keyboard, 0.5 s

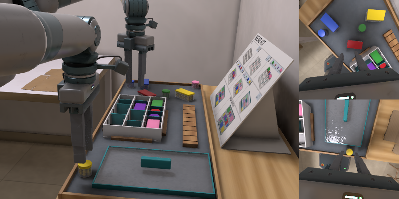R -133 370 646, 0 100 0, -10 0 -99, 45. L -40 357 1131, 1 100 -1, 81 -1 -59, 45. Camera 1228, 1 35 94, 100 -4 0

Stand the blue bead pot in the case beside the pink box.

L> a17 f7 w111 e23
